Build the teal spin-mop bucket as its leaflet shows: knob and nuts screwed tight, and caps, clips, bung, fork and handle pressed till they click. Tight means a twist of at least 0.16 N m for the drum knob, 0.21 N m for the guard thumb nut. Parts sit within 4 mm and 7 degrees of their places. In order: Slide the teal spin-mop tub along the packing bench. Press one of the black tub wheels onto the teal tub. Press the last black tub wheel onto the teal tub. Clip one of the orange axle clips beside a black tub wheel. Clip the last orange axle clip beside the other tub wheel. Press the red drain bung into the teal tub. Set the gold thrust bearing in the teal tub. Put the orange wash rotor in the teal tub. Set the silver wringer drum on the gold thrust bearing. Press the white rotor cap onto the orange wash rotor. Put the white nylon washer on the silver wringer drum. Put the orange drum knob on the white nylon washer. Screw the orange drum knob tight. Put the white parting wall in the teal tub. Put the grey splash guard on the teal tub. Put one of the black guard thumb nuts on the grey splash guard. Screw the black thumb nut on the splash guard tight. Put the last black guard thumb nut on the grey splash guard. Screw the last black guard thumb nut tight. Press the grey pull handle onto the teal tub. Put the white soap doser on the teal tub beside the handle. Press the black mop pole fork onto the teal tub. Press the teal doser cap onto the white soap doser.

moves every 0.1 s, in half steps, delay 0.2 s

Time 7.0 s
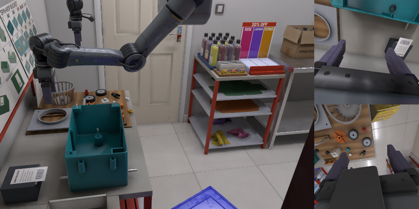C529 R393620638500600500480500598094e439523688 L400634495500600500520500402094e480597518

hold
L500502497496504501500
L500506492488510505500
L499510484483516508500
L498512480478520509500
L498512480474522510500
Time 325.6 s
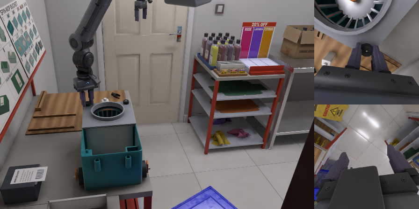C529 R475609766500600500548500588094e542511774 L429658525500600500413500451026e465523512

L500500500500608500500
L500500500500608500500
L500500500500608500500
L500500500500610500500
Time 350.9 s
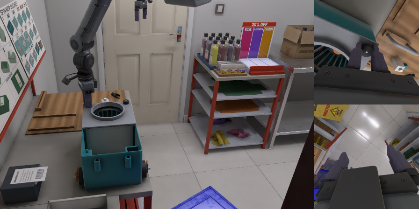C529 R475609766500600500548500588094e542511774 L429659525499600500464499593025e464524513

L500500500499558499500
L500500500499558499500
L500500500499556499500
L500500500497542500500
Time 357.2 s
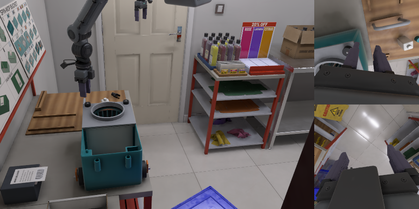C529 R475609766500600500548500588094e542511774 L423652539498600500515501599035e463523513

L495506512499464501500
L496508514500464500500
L494508514500464500500
L494508514499462501500
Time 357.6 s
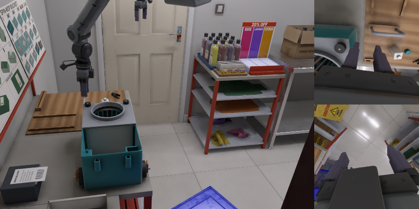C529 R475609766500600500548500588094e542511774 L422653542497600499488501599035e463526513

L494508514499462501500
L495508512500464500500
L495508512500464500500
L495508512499464501500
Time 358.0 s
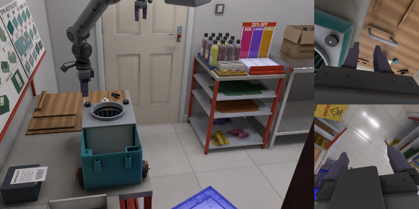C529 R475609766500600500548500588094e542511774 L421655545497600498460501591035e463531514

L495508515499464501500
L495508515500464500500
L494508514500464500500
L495508512499464499500
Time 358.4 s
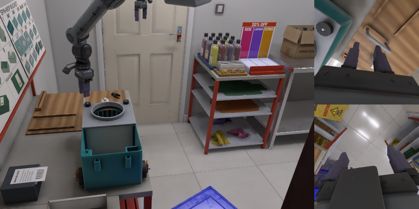C529 R475609766500600500548500588094e542511774 L420657548498600496436501577035e462535515

L496508514499464499500
L494508514499464501500
L495508515499464501500
L496508514500462500500
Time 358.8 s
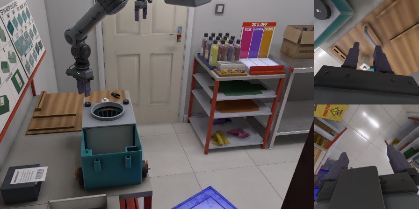C529 R475609766500600500548500588094e542511774 L419658551499600495417502555035e462541517

L495508512500462500500
L495508512499464499500
L495510515499464499500
L495508515499464501500
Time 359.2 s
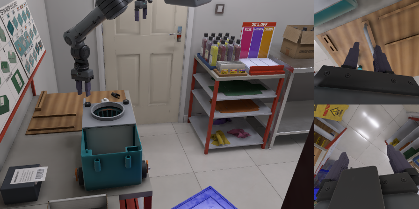C529 R475609766500600500548500588094e542511774 L417660554501600495404502529035e462545518

L495508515499464501500
L495508512499464499500
L495508512499466499500
L495508512500468500500
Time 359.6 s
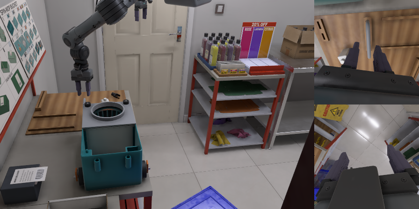C529 R475609766500600500548500588094e542511774 L416662557502600494400502501035e461551521

L497506511500474500500
L498504507500482500500
hold
L500500500500498500500
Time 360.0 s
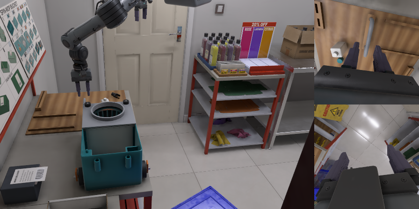C529 R475609766500600500548500588094e542511774 L416664560504600495402503479035e461555524

hold
hold
hold
L500518500
L499538499501502501500
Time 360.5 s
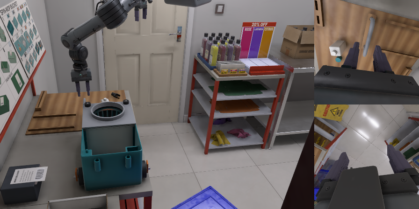C529 R475609766500600500548500588094e542511774 L415664560504600495403503477035e461555524

L500548497501504501500
L499546496500504503500
L499540499501502504500
L499532499501502501465
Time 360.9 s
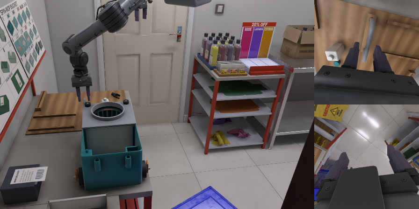C529 R475609766500600500548500588094e542511774 L415672559503600495402502478035e461559526

L499518499
hold
hold
hold
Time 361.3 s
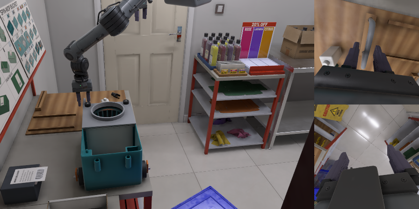C529 R475609766500600500548500588094e542511774 L415678559502600496402501479035e462563528

hold
hold
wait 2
L500484500
L500468500
